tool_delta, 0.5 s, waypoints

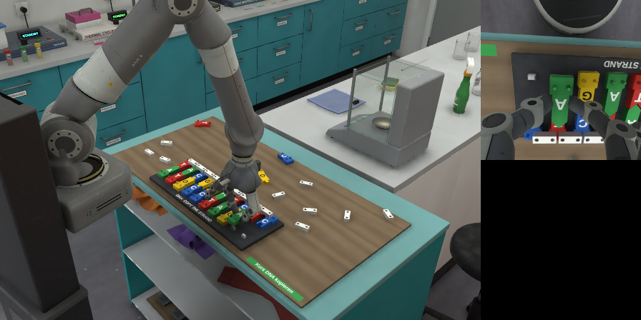R -3 870 1119, -4 100 4, -66 -5 75, 20, tips 0 -23 176, 30 111 167, 0 20 178, -30 112 167. Base. Camera 945, 0 53 85, 100 0 0

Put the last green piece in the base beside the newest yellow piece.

R500500509500500500485t500504499i500500500m500495498r500504497 B500500500
